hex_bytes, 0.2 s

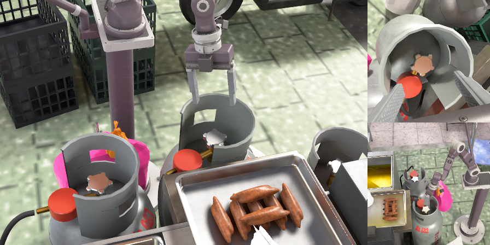R 128 809 879, 19 96 -23, 93 -25 -27, 86. Camera 948, 4 71 70, 100 -6 0

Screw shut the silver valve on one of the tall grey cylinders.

7F57FA81C7EE7F783D37D
